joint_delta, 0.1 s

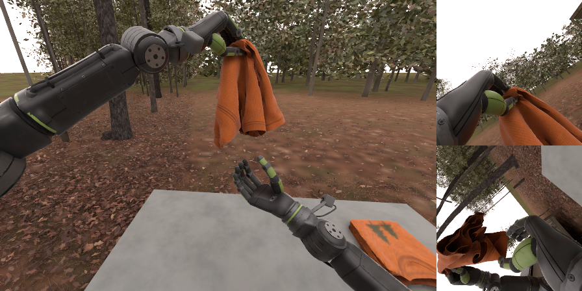R joints 45 36 -46 107 154 -1 72, 550 -41 397, 23 50 83, 64 56 -52, 49, tips 15 15 124, 21 79 125, 4 79 125, -13 80 121, -28 81 109. L joints 116 28 -78 73 86 -18 18, 621 3 662, 64 -63 -43, -31 30 -90, 0, tips 22 -44 122, 21 -61 128, 1 -50 126, -13 -47 122, -28 -49 109. Torso joints 394. Base. Head 5 22. Camera 116 8 621, 92 8 -38, 9 -100 0

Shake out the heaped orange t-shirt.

R533496485483419466666499t500500500i500500500m500500500r500500500l500500500 L500501500501499501501500t500463476i497535484m504513493r500500500l500500500 B500500500 E500501
